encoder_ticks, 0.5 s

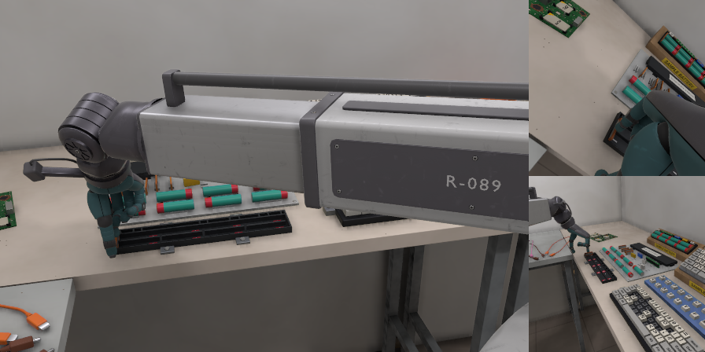R joints -37 86 178 -25 -71 60, 656 384 26, -13 4 -99, 94 -31 -14, 33, tips 15 12 122, 15 83 123, 6 36 87, -9 31 79, -18 32 70. Torso joints 592. Base. Camera -117 513 494, 80 -41 -44, -47 -88 -4
1628,3032,178,1766,1242,2731,33,15,12,122,15,83,123,6,36,87,-9,31,79,-18,32,70,592,0,0,2048

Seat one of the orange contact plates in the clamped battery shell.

1631,3043,178,1776,1228,2721,33,15,12,122,15,83,123,6,36,87,-9,31,78,-18,33,71,592,0,0,2048
